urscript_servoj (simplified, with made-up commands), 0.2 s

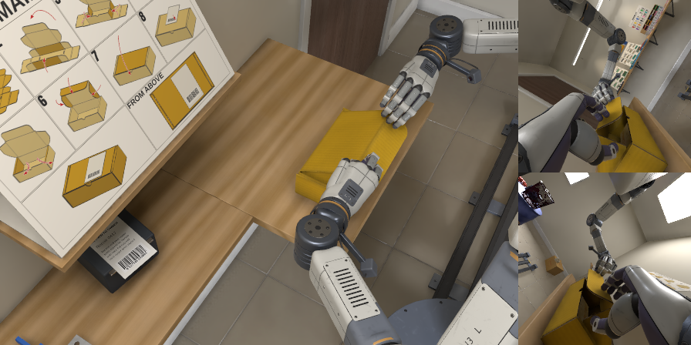R joints -7 42 -18 99 121 -65 -123, 368 -144 932, 30 67 -68, -30 74 60, 49, tips 16 16 124, 21 79 125, 4 80 125, -12 75 121, -27 77 110. L joints 3 40 -38 104 117 -47 -118, 366 43 932, 30 -67 -68, 28 75 -60, 47, tips 15 -17 124, 24 -79 126, 6 -80 125, -10 -40 62, -21 -39 56. Torso joints 842. Base. Camera 176 699 1809, 32 -52 -79, -85 -53 0
right: servoj([-0.1168, 0.7285, -0.3136, 1.7329, 2.1065, -1.1394, -2.1400])
right: rq_move(125)
right: set_thumb([0.016, 0.016, 0.124])
right: set_index([0.021, 0.079, 0.125])
right: set_middle([0.004, 0.080, 0.125])
right: set_ring([-0.012, 0.075, 0.121])
right: set_little([-0.027, 0.077, 0.110])
left: servoj([0.0449, 0.7003, -0.6566, 1.8171, 2.0449, -0.8186, -2.0552])
left: rq_move(129)
left: set_thumb([0.015, -0.017, 0.124])
left: set_index([0.024, -0.079, 0.126])
left: set_middle([0.006, -0.080, 0.125])
left: set_ring([-0.010, -0.040, 0.062])
left: set_little([-0.021, -0.039, 0.056])
set_torso([0.842])
set_base([0.000, 0.000, 0.0000])

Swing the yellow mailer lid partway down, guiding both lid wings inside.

right: servoj([-0.1150, 0.7927, -0.3402, 1.8315, 2.0128, -1.0577, -2.0395])
right: rq_move(85)
right: set_thumb([0.015, 0.007, 0.124])
right: set_index([0.021, 0.087, 0.125])
right: set_middle([0.004, 0.089, 0.125])
right: set_ring([-0.012, 0.088, 0.122])
right: set_little([-0.027, 0.090, 0.109])
left: servoj([0.1062, 0.7704, -0.7339, 1.9118, 1.8961, -0.7340, -1.8719])
left: rq_move(82)
left: set_thumb([0.015, -0.006, 0.124])
left: set_index([0.024, -0.088, 0.126])
left: set_middle([0.006, -0.090, 0.125])
left: set_ring([-0.010, -0.041, 0.065])
left: set_little([-0.021, -0.039, 0.059])
set_base([0.000, 0.000, 0.0001])
